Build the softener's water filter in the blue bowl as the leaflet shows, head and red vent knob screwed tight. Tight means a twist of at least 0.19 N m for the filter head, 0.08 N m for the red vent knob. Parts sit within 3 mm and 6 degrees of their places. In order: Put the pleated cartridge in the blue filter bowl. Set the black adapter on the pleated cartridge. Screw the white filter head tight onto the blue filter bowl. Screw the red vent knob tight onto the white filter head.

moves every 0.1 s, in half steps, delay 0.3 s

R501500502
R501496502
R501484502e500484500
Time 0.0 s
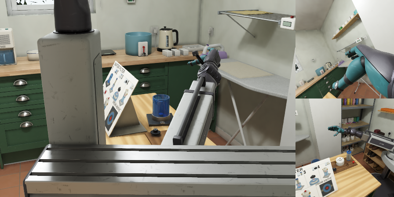C519 R558572588460520589580459545093t515490622i521603619m504605623r487605619l472601598e550583508

R501468502e500468500
R501454502e500454500
R501450502e500450500
R501452502e500452500
R501462502e500460500
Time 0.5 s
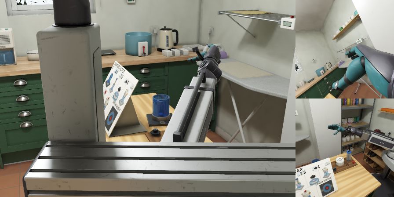C519 R558567588460519589579459545093t515490622i521603619m504605623r487605619l472601598e550580508

R501458502e500458500
R501460502e500460500
R501464502e502462499
R501464502e500462500
R501464502e502462499
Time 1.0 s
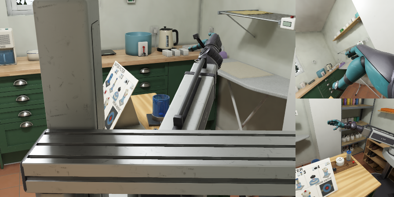C519 R559555588460519589579459545093t515490622i521603619m504605623r487605619l472601598e550568508

R501476502e499472498
hold
hold
hold
hold
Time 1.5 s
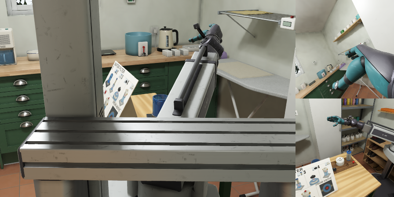C519 R558547588460520589579459545093t515490622i521603619m504605623r487605619l472601598e550558508

hold
B499502499
B498508497
B497515495
B495521492
B493527490
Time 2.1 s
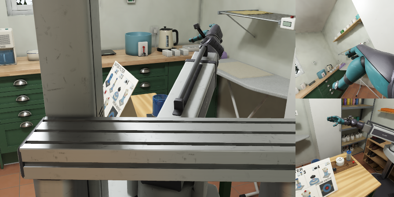C519 R559547588460519590580459545093t515490622i521603619m504605623r487605619l472601598e550558508

B491533488
B490539485
B489544483
B489548482
B488553480
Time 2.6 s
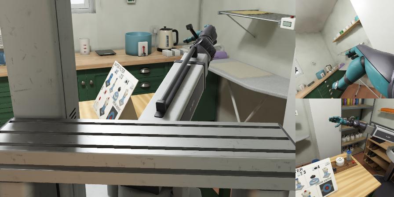C519 R552547583463519591581459542093t515490622i521603619m504605623r487605619l472601598e541558504

B487556479
B486558478
B485561477
B485562477
B485561478
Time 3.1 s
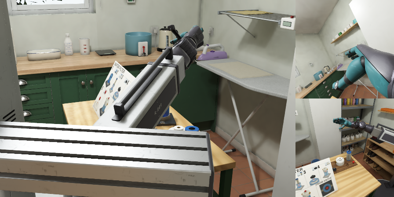C519 R537547575470519593584459536093t515490622i521603619m504605623r487605619l472601598e523558497

B486560478
B486559478
B486558478
B487554479
B487552480
